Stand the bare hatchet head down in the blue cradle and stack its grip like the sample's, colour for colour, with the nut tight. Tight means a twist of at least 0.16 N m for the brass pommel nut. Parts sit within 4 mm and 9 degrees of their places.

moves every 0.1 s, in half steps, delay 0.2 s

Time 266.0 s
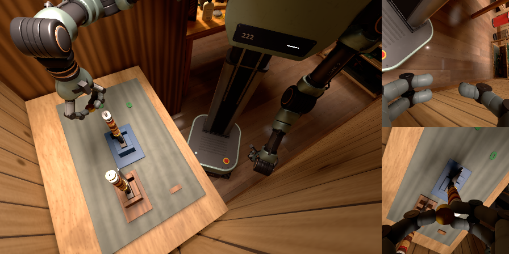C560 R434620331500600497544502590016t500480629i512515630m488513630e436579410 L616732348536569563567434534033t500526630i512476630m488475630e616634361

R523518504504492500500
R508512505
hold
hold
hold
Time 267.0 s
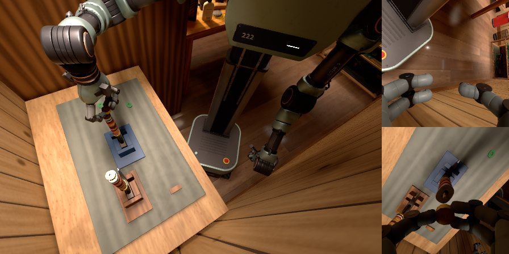C560 R442624333500600501534499594016t500480629i512515630m488513630e439586409 L616732348535569563567434534033t500526630i512476630m488475630e616634361

R498504505
R501504504
R501506502
R503508501
R503508501
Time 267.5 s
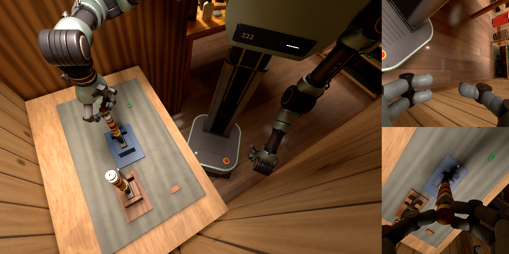C560 R440626334500600501534499594016t500480629i512515630m488513630e437582412 L616732348535569563567434534033t500526630i512476630m488475630e616634361

R503506501
R503504501
R503502503
R503500503
hold
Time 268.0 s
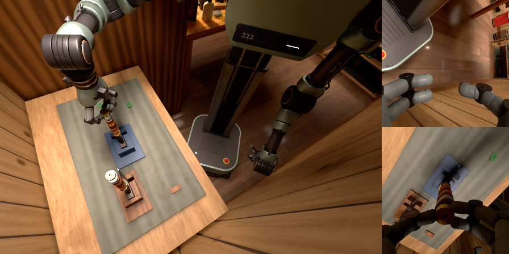C560 R439629334500600501534499594016t500480629i512515630m488513630e438585412 L616732348535569563567434534033t500526630i512476630m488475630e616634361

hold
R503498501500516500500t500506497i500494497
R501498502500536500500
R501498502498570501500
R503498503499598503500t500507497
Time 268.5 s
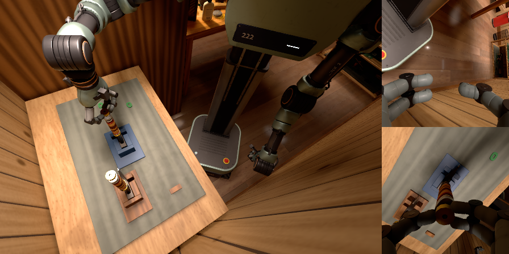C560 R439629334500600501537499593016t500480629i512515630m488513630e438585412 L616732348535569563567434534033t500526630i512476630m488475630e616634361

R503498503501612502500
R503500503500616500500
R501500502500618500500
R501498504498620501500
R503498503498618501500
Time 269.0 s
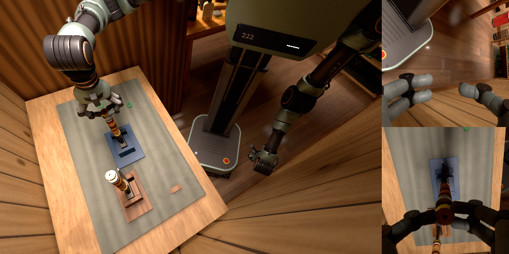C560 R439629334500600500593500535016t500481629i512515630m488513630e438585412 L616732348535569563567434534033t500526630i512476630m488475630e616634361

R503500503500618500500
R503500501500618500500
R501500502500616500500
R501498504500616500500
R503498503500616500500
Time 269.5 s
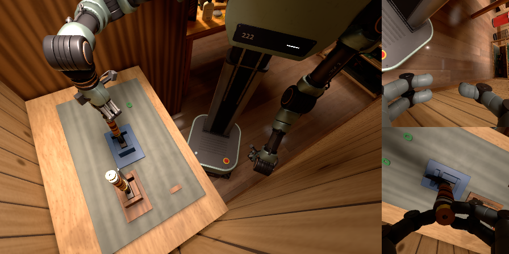C560 R439629334500600500576500436016t500481629i512515630m488513630e438585412 L616732348535569563567434534033t500526630i512476630m488475630e616634361

R503500503499620503500
R503500503499618503500
R501498504500616500500
R503500503500616500500
R503500501498618501500
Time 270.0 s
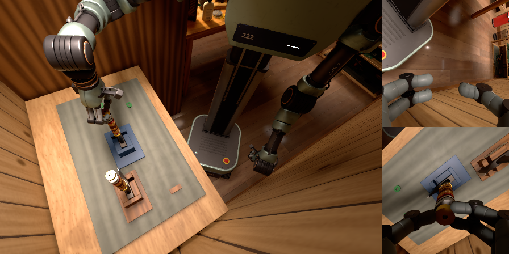C560 R439629334499600500482500402016t500481629i512515630m488513630e438584412 L616732348535569563567434534033t500526630i512476630m488475630e616634361

R503500501498620501500
R503500503500618500500m500495497
R503498501500616500500
R503500501498616501500i500493497m500495498
R503500501498620501500t500507497
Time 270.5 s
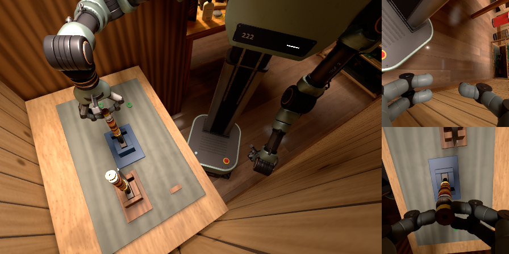C560 R439629334500600501406500466016t500481629i512515630m488513630e438584412 L616732348535569563567434534033t500526630i512476630m488475630e616634361

R503498503500618500500
R503498501500616500500
R503500501501616502500
R503500501501612502500
R503498501500570500500
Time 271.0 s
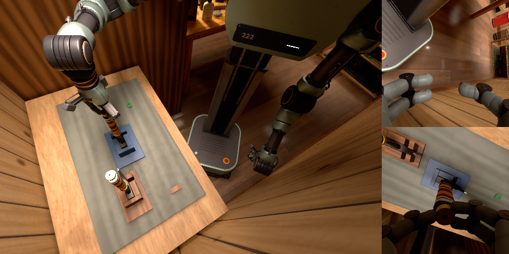C560 R439629334500600500423500564016t500481629i512514630m488513630e438584412 L616732348535569563567434534033t500526630i512476630m488475630e616634361

R503498501498530501500
hold
hold
R503500503500494500500t500505498i500495498m500496498
R503500503500480500500t500502499i500498499m500499499
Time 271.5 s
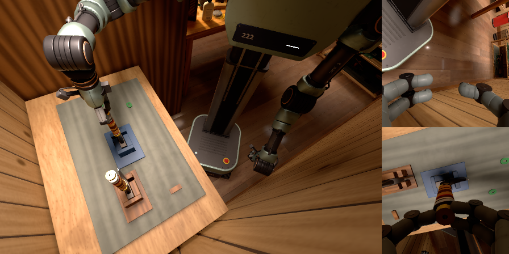C560 R439629334500600500467500594016t500481629i512515630m488513630e438584412 L616732348536569563567434534033t500526630i512476630m488475630e616634361

R503500501500444500500t500499500i500501500m500501500
R503500501500406500500t500498500i500502500m500503500
R503498501500388500500t500497500i500503500m500504500
R503496501500382500500t500497500
R503496501500382500500m500502500
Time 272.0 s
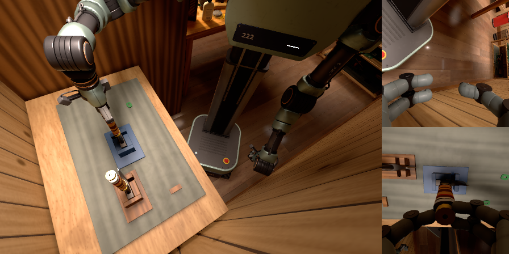C560 R439630334500600500435500576019t500479629i512516630m488514630e438584412 L616732348536569563567434534033t500526630i512476630m488475630e616634361

R503498503500382500500t500500499
R503498503500384500500t500501500
R501498502500382500500
R501496502500382500500
R503496501501382502500
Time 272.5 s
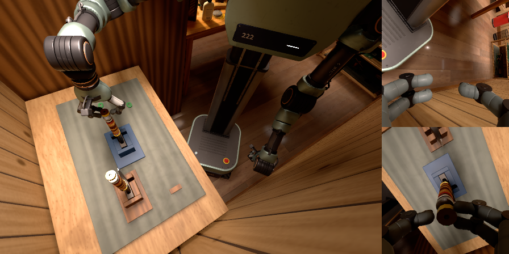C560 R440630334500600500402500481024t500477628i512519630m488517630e438583412 L616732348535569563567434534033t500526630i512476630m488475630e616634361

R503498503501380502500i500501500m500502500
R503498501500380500500m500503500
R503498503502380499500
R503496501502382499500
R503498501500382500500m500501501
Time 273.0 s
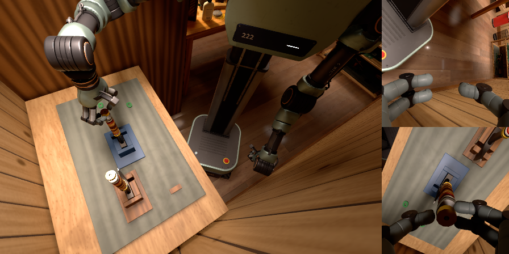C560 R439630334500600500468500405024t500478629i512519630m488519630e438584412 L616732348535569563567434534033t500526630i512476630m488475630e616634361

R501498502500382500500t500500501
R501498504500380500500
R503498503500384500500i500501500
R503498503500382500500
R503496501500380500500
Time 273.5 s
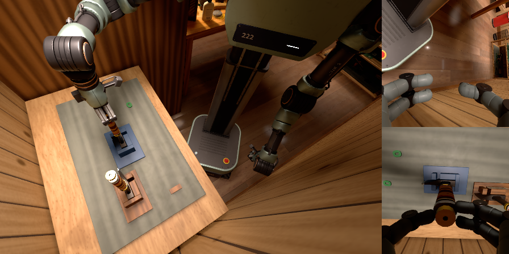C560 R439630334500600500566500425025t500478629i512520630m488521631e438584412 L616732348535569563567434534033t500526630i512476630m488475630e616634361

R503496501500382500500
R503498501500382500500
R503498501500384500500
R503498503500382500500t500501500
R503496503500380500500
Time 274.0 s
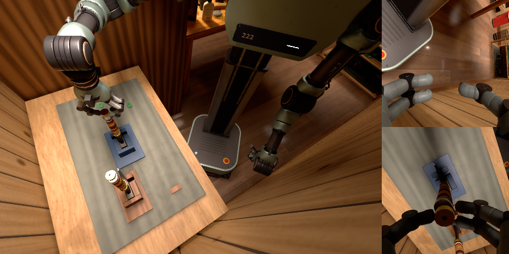C560 R439630334500600500598500520026t500478630i512521630m488521631e438584412 L616732348535569563567434534033t500526630i512476630m488475630e616634361

R503498503501382502500
R503498501500384500500
R503498501500416500500
R503496501500460500500t500500499
hold
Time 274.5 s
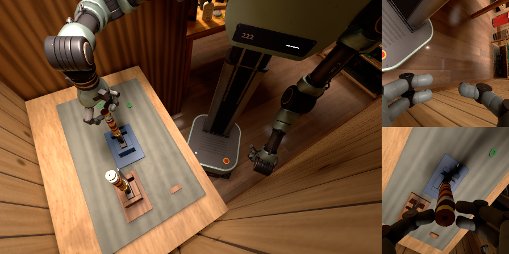C560 R439630334500600500532500595025t500478630i512521630m488521631e438584412 L616732348535569563567434534033t500526630i512476630m488475630e616634361

hold
R501498504500516500500t500501500i500499500m500498500
R501498504500536500500t500505500i500495500m500495500
R503498503501570502500m500495500
R503498501501600502500t500499500i500495500m500495500
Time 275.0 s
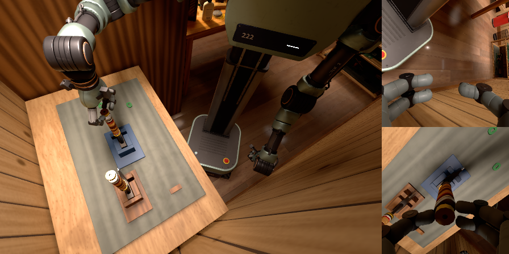C560 R439630334500600500519500598025t500478629i512521630m488521631e438584412 L616732348535569563567434534033t500526630i512476630m488475630e616634361

R503498501498618501500t500501499i500498499m500498499
R501498502498622501500t500509495i500493496m500494496
R501498504500622500500t500517490i500489493m500489493
R503496503500622500500i500489494
R503496503500620500500t500514493i500488495m500488495
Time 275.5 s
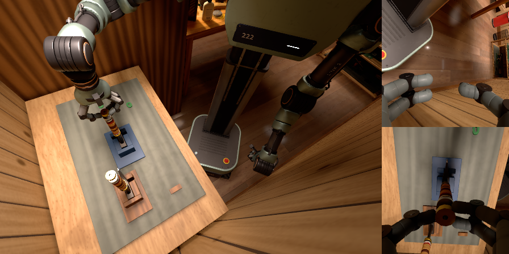C560 R439630334500600500586500550017t500481629i512516630m488515630e438584412 L616732348535569563567434534033t500526630i512476630m488475630e616634361

R503496503498620501500t500512494
R503496503499622503500i500490496m500490496
R504496500501622502500t500510495i500491496m500491496
R503496501500624500500t500509496i500493497m500493497
R503498501498622501500t500508496i500494497
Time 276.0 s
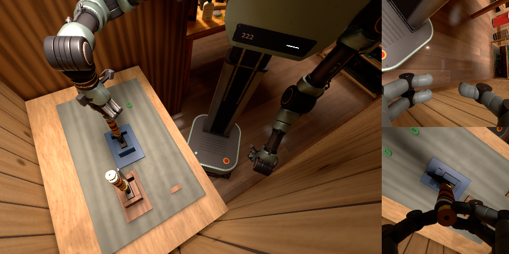C560 R439630334500600500585501448014t500484628i512515630m488514630e438584412 L616732348535569563567434534033t500526630i512476630m488475630e616634361

R503498501498622501500t500507496m500494497
R505496502500622500500t500506497i500495498m500495498
R505498502500624500500
R503498501500624500500t500506497
R503498501498622501500
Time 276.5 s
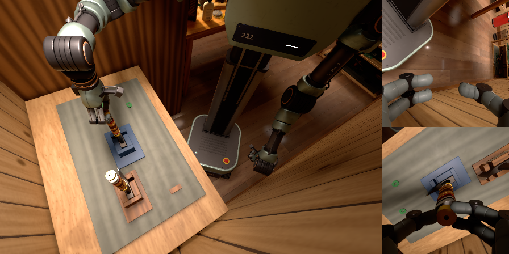C560 R439630334500600500493500400015t500483629i512515630m488514630e438584412 L616732348536569563567434534033t500526630i512476630m488475630e616634361

R503498501499622503500i500496498m500496498
R503498501501622502500t500505497
R503498501500624500500
R503498501500624500500i500495498m500495498
R503498503498624501500
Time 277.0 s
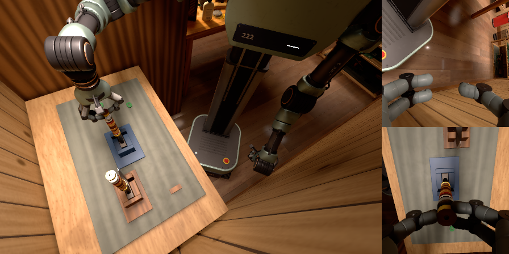C560 R439630334500600500409500459015t500483629i512515630m488515630e438585412 L616732348535569563567434534033t500526630i512476630m488475630e616634361

R503498503498622501500t500506497
R501498504500622500500
R503498501500624500500
R503498501500614500500
R503498503500576500500
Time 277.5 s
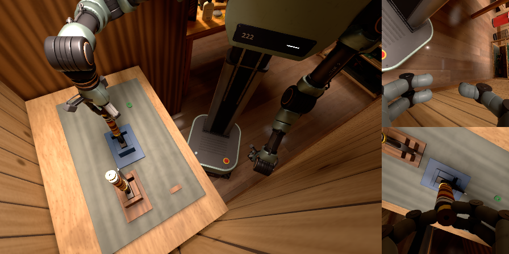C560 R439630334500600500422500563015t500483629i512515630m488515630e438584412 L616732348535569563567434534033t500526630i512476630m488475630e616634361

hold
hold
hold
R503498501501494502500t500503499i500497499m500497499
R503498501501482502500t500500501i500499500m500499500
